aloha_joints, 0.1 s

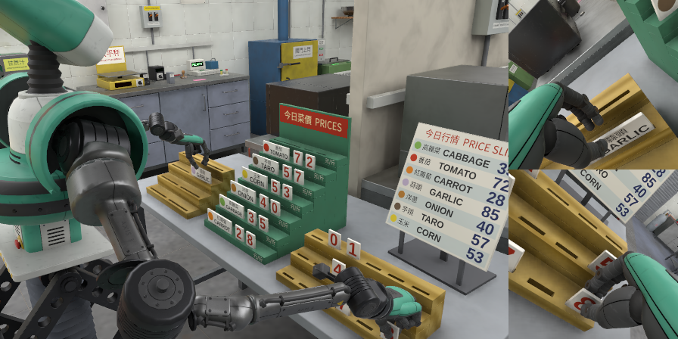R joints -18 57 18 85 79 -33 -25, 449 -561 55, 21 0 -98, 98 -1 21, 3, tips 15 38 126, 24 56 126, 7 56 126, -10 40 66, -21 39 60. L joints 27 58 -28 106 36 -53 34, 565 316 155, 21 0 -98, -98 1 -21, 18, tips 15 -30 125, 23 -63 126, 7 -64 126, -10 -40 66, -21 -39 59. Torso joints 286. Base. Camera -191 -930 662, 59 73 -35, 77 -64 -3
[0.474, 1.015, -0.483, 1.843, 0.627, -0.931, 0.600, 0.19, 0.015, -0.030, 0.125, 0.023, -0.063, 0.126, 0.007, -0.064, 0.126, -0.010, -0.040, 0.066, -0.021, -0.039, 0.059, -0.309, 0.990, 0.310, 1.479, 1.381, -0.579, -0.442, 0.03, 0.015, 0.038, 0.126, 0.024, 0.056, 0.126, 0.007, 0.056, 0.126, -0.010, 0.040, 0.066, -0.021, 0.039, 0.060, 0.286, 0.000, 0.000, 0.000]

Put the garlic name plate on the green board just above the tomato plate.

[0.475, 1.015, -0.483, 1.843, 0.627, -0.931, 0.600, 0.19, 0.015, -0.031, 0.125, 0.023, -0.063, 0.126, 0.007, -0.064, 0.125, -0.010, -0.040, 0.066, -0.022, -0.039, 0.060, -0.311, 0.990, 0.311, 1.480, 1.380, -0.580, -0.440, 0.00, 0.016, 0.048, 0.122, 0.023, 0.052, 0.124, 0.006, 0.053, 0.124, -0.010, 0.040, 0.064, -0.021, 0.039, 0.058, 0.286, 0.000, 0.000, 0.000]
